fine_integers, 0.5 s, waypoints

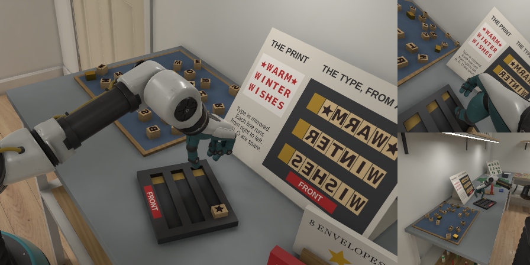R 517 -514 79, 0 0 -100, 100 6 0, 33, tips 15 23 124, 24 71 125, 7 71 125, -10 40 63, -22 40 57. Base. Camera 66 -984 635, 54 59 -60, 77 -64 6
51740,-51380,7855,21527,22872,65,3314,1546,2286,12418,2419,7129,12538,658,7071,12477,-967,3972,6263,-2233,4023,5653,0,0,0

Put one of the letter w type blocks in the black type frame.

57302,-38263,7834,13589,28350,17,3314,1561,2270,12418,2417,7135,12536,655,7080,12474,-1025,4060,6572,-2149,3857,5966,2,-7,1
